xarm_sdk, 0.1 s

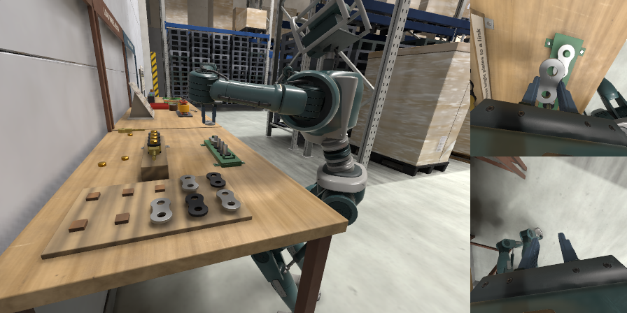R 298 -451 165, 1 0 -100, -20 -98 0, 38. L 477 117 135, 0 0 -100, -68 -73 0, 34. Base. Camera -65 911 307, 43 -84 -33, -88 -46 4
right.set_servo_cartesian([297.8, -450.6, 165.4, -179.8, -0.5, -11.5])
right.set_gripper_position(295)
left.set_servo_cartesian([477.4, 116.6, 135.3, -179.9, 0.0, -42.9])
left.set_gripper_position(264)
base.move(0.0, 0.0, 0.0)

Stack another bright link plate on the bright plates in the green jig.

right.set_servo_cartesian([297.7, -450.4, 165.7, -179.7, -0.5, -11.5])
left.set_servo_cartesian([478.8, 79.0, 117.3, -180.0, -0.2, -42.9])
left.set_gripper_position(0)
base.move(0.0, -0.2, 0.0)
